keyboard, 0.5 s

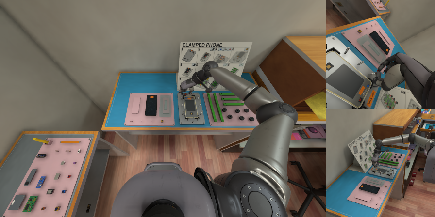R 131 518 409, 6 100 0, -100 6 7, 0, tips 14 28 90, 16 46 92, 5 36 59, -8 34 53. Base. Head 0 59. Camera 602, 0 86 51, 100 0 0

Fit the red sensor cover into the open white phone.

> d40 f27 w20 l1 x1
